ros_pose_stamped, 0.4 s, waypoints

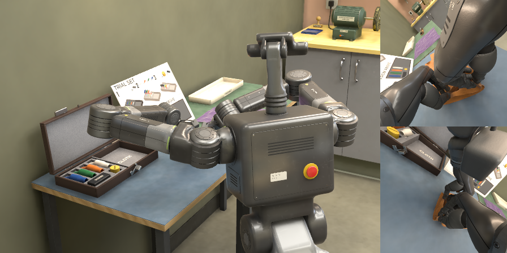R 415 111 29, 0 -1 -100, 87 50 0, 0, tips 15 41 125, 21 53 126, 4 49 125, -13 47 122, -28 49 109. L 489 148 17, 2 -2 -100, -67 74 -2, 0, tips 17 -32 123, 24 -46 124, 5 -42 123, -10 -41 57, -22 -41 52. Base. Camera -1264 648 862, 89 -26 -37, -29 -96 -2
right_pose: {position: {x: 0.4148, y: 0.1114, z: 0.0289}, orientation: {x: 0.501, y: 0.865, z: -0.002, w: 0.003}}
right_gripper: {position: 0.0000}
right_thumb: {thumb_x: 0.0152, thumb_y: 0.0415, thumb_z: 0.1249}
right_index: {index_x: 0.0214, index_y: 0.0526, index_z: 0.1262}
right_middle: {middle_x: 0.0036, middle_y: 0.0490, middle_z: 0.1254}
right_ring: {ring_x: -0.0128, ring_y: 0.0472, ring_z: 0.1220}
right_little: {little_x: -0.0276, little_y: 0.0489, little_z: 0.1093}
left_pose: {position: {x: 0.4889, y: 0.1477, z: 0.0166}, orientation: {x: -0.361, y: 0.932, z: -0.011, w: 0.005}}
left_gripper: {position: 0.0000}
left_thumb: {thumb_x: 0.0168, thumb_y: -0.0321, thumb_z: 0.1232}
left_index: {index_x: 0.0237, index_y: -0.0459, index_z: 0.1243}
left_middle: {middle_x: 0.0054, middle_y: -0.0424, middle_z: 0.1229}
left_ring: {ring_x: -0.0096, ring_y: -0.0408, ring_z: 0.0572}
left_little: {little_x: -0.0215, little_y: -0.0407, little_z: 0.0519}
base: {forward: 0.0000, left: 0.0000, turn_left: 0.000}

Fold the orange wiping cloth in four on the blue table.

right_pose: {position: {x: 0.4196, y: 0.1058, z: 0.0522}, orientation: {x: 0.498, y: 0.867, z: -0.002, w: 0.003}}
right_thumb: {thumb_x: 0.0208, thumb_y: 0.0839, thumb_z: 0.0996}
right_index: {index_x: 0.0186, index_y: 0.0274, index_z: 0.1135}
right_middle: {middle_x: 0.0047, middle_y: 0.0385, middle_z: 0.1190}
right_ring: {ring_x: -0.0128, ring_y: 0.0479, ring_z: 0.1219}
left_pose: {position: {x: 0.4931, y: 0.1422, z: 0.0502}, orientation: {x: -0.361, y: 0.933, z: -0.012, w: 0.005}}
left_thumb: {thumb_x: 0.0204, thumb_y: -0.0705, thumb_z: 0.1041}
left_index: {index_x: 0.0159, index_y: -0.0275, index_z: 0.1140}
left_middle: {middle_x: 0.0037, middle_y: -0.0278, middle_z: 0.1121}
left_ring: {ring_x: -0.0100, ring_y: -0.0426, ring_z: 0.0559}
left_little: {little_x: -0.0215, little_y: -0.0417, little_z: 0.0510}
base: {forward: -0.0004, left: 0.0003, turn_left: 0.000}
